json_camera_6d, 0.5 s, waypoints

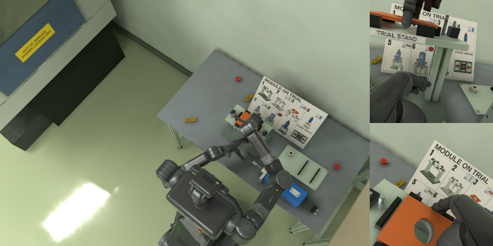R 376 3 1902, -1 32 95, 63 -74 25, 85, tips 16 -2 125, 23 99 126, 6 97 126, -10 43 56, -22 41 51. L 373 166 1984, 80 43 41, -41 90 -14, 96, tips 15 12 123, 21 -106 124, 4 -106 125, -13 -107 122, -28 -104 102. Base. Camera 2026, -10 -37 -92
{"right": {"position": [0.376, 0.003, 1.902], "rotation": [-0.777, -0.598, 0.195, 0.629, -0.736, 0.250], "gripper": 0.085, "thumb": [0.016, -0.002, 0.125], "index": [0.023, 0.099, 0.126], "middle": [0.006, 0.097, 0.126], "ring": [-0.010, 0.043, 0.056], "little": [-0.022, 0.041, 0.051]}, "left": {"position": [0.373, 0.166, 1.984], "rotation": [0.430, 0.059, -0.901, -0.412, 0.901, -0.138], "gripper": 0.096, "thumb": [0.015, 0.012, 0.123], "index": [0.021, -0.106, 0.124], "middle": [0.004, -0.106, 0.125], "ring": [-0.013, -0.107, 0.122], "little": [-0.028, -0.104, 0.102]}, "base": [0.000, 0.000, 0.000]}

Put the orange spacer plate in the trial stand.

{"right": {"position": [0.375, 0.006, 1.909], "rotation": [-0.778, -0.598, 0.195, 0.629, -0.737, 0.250], "gripper": 0.070, "thumb": [0.016, 0.016, 0.126], "index": [0.023, 0.088, 0.128], "middle": [0.006, 0.089, 0.126], "ring": [-0.010, 0.042, 0.056], "little": [-0.022, 0.041, 0.051]}, "left": {"position": [0.372, 0.167, 1.984], "rotation": [0.430, 0.059, -0.901, -0.412, 0.901, -0.138], "gripper": 0.096, "thumb": [0.015, 0.012, 0.123], "index": [0.021, -0.106, 0.124], "middle": [0.004, -0.106, 0.125], "ring": [-0.013, -0.107, 0.122], "little": [-0.028, -0.104, 0.102]}, "base": [0.000, 0.000, 0.000]}
